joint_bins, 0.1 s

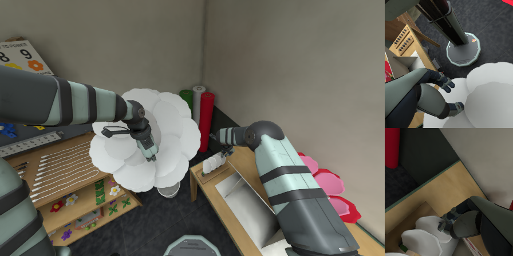R joints 105 -6 14 70 34 -22 49, 578 -173 151, -16 24 -96, 51 -81 -29, 0, tips 13 32 105, 20 41 105, 5 43 104, -8 34 49. L joints 161 0 3 117 -7 -46 -129, 421 194 397, 39 32 -86, 62 60 51, 31, tips 13 -18 104, 20 -61 106, 5 -61 105, -8 -34 55. Torso joints 840. Base. Camera 138 3 826, 71 2 -71, 3 -100 0

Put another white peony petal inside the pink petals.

133 129 128 130 128 125 126 0 128 128 128 128 128 128 128 128 128 128 128 128 128 128 128 128 128 128 128 99 128 128 128 128 128 128 128 128 128 128 128 128 128 128 128 128
